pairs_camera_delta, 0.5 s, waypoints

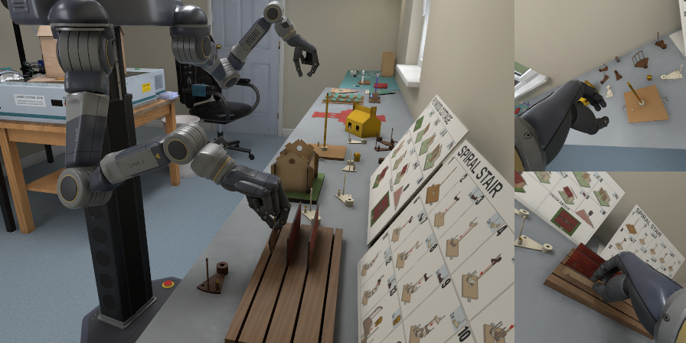R 36 101 790, 33 91 25, 91 -24 -33, 0, tips 17 40 123, 28 51 125, 5 53 124, -10 40 59, -20 38 54. L 175 -359 1426, 1 94 33, -100 4 -7, 18, tips 15 -30 125, 23 -63 125, 6 -63 125, -10 -40 66, -21 -39 60. Base. Camera 438, 0 -94 -35

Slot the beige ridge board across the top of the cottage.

R: position x=+0 y=-14 z=-5 thumb thumb_x=+3 thumb_y=+31 thumb_z=-17 index index_x=-9 index_y=-15 index_z=-8 middle middle_x=+0 middle_y=-14 middle_z=-8 ring ring_x=+0 ring_y=+0 ring_z=+0 little little_x=+1 little_y=+0 little_z=+0 | L: position x=+0 y=+0 z=+0 rotation rx=+0.0 ry=+0.0 rz=-0.1 grip=+1 thumb thumb_x=+0 thumb_y=+0 thumb_z=+0 index index_x=+0 index_y=+0 index_z=+0 middle middle_x=+0 middle_y=+0 middle_z=+0 ring ring_x=+0 ring_y=+0 ring_z=+0 little little_x=+0 little_y=+0 little_z=+0 | base forward=+0 left=+0 turn_left=+0.0
